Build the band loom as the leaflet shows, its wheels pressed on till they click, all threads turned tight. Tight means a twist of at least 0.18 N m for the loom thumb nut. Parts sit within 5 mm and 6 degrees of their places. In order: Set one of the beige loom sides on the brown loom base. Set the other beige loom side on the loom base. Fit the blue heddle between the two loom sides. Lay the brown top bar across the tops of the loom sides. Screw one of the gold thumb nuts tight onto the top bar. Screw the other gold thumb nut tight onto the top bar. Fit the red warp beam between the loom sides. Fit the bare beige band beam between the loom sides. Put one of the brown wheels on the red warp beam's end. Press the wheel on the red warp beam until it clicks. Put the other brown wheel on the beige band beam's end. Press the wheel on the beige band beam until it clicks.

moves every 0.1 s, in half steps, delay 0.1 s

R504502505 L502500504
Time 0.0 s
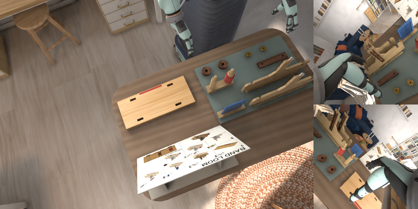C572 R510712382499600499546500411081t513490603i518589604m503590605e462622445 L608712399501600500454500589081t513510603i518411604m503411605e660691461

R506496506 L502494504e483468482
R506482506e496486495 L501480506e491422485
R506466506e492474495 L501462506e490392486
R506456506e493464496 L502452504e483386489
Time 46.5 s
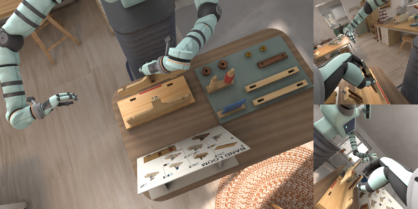C572 R395717327566571525566429525030t512518604i518561605m503561605e350674374 L472712353485590540594500535020t513483604i512438605m505463553e535696403

L484556488e482506498
L494544494e483512504
L498530499
L501516503
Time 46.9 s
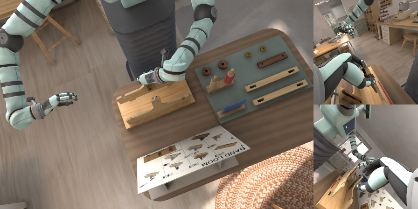C572 R395717327566571525566429525030t512518604i518561605m503561605e350674374 L469724350485591540594500535020t513483604i512438605m505463553e531697403

L501506503
hold
hold
hold
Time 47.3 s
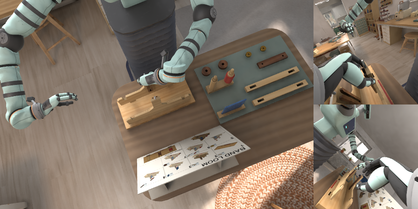C572 R395717327566570525566429525030t512518604i518561605m503561605e350674374 L469726350485591539593500536020t513483604i512438605m505463553e531698403

hold
hold
hold
hold
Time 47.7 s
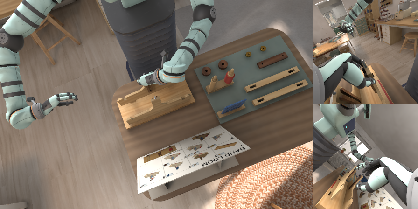C572 R395717327566570525566429525030t512518604i518561605m503561605e350674374 L469726350485591539593500536020t513483604i512438605m505463553e531698403

hold
hold
L505504508497502501500t504457479i508545474
L506512513
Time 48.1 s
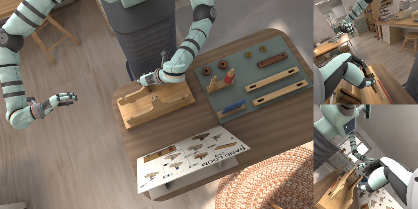C572 R395717327566570525566429525030t512518604i518561605m503561605e350674374 L469727350485591539593500536020t513483604i512438605m505463553e531698403

L503510509
L502504508497502501500
L496500517492502497500
L492498528484500495500e521514516
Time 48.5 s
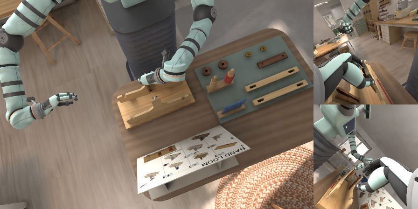C572 R395717327566570525566429525030t512518604i518561605m503561605e350674374 L469729352486592537594501534020t510483604i513437605m505463553e531701405

L490498534480500494500e533510519
L491500537480500494500e535504516
L490502538483500494500t508458479e530502512
L488502537484500495500e520508513
